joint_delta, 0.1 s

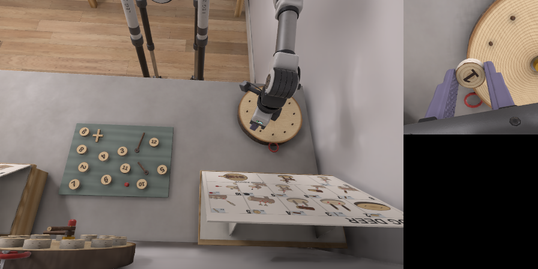R joints -86 102 98 100 79 81 106, 654 305 887, -1 -1 -100, -88 48 0, 33. Torso joints 612. Base. Camera 970 70 1558, -38 7 -92, 5 100 5

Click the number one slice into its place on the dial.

R496492506452504505551490 B500500500
